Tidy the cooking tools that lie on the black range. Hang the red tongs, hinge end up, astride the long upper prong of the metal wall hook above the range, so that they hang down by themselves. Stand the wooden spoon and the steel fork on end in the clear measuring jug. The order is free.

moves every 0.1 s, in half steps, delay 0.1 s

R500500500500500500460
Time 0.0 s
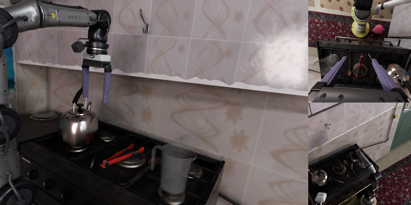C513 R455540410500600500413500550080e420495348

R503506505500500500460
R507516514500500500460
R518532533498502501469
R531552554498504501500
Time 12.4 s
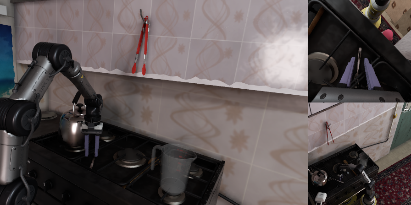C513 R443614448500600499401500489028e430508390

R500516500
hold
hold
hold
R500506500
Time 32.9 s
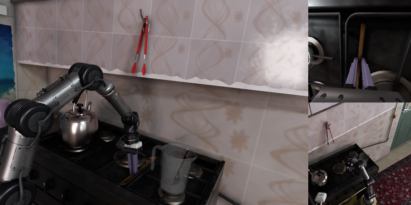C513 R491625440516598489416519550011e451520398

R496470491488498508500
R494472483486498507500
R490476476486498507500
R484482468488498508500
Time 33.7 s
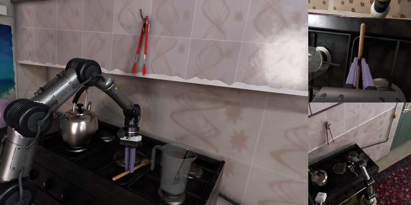C513 R486616429507596474412518544011e449516394

R479486461500496500500
R482486469504496498500
R487482473509496496500
R488466470514496493500
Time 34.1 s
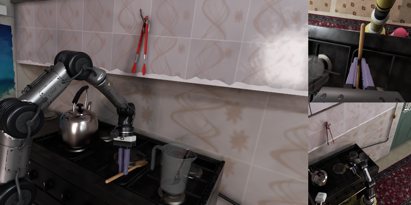C513 R482613421508596474410518541011e444511387

R490448467518496491500
R506422466513496494500
R524398466500496496500
R541386465480488490500
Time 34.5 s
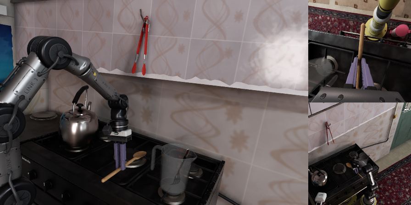C513 R480601414514598485410518540011e436503371

R553384467463478483500
R561384470449470478500
R566382472440464473500
R570382475439462470500
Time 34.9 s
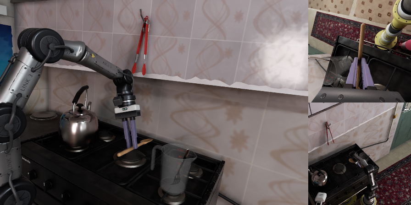C513 R491576406528589465409536519011e434501370

R574382477438462468500
R576382483436462469500
R576386487437462471500
R575400490439462472500
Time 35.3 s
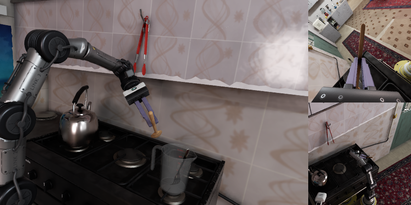C513 R507549401558557442420553472011e435501375

R572416492442464473500
R552452497456472479500
R530484499471480485500
R513498500485490492500
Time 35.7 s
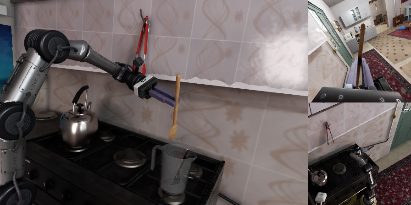C513 R522532399580520444442546433011e435501374

hold
hold
hold
R504514498500494500500
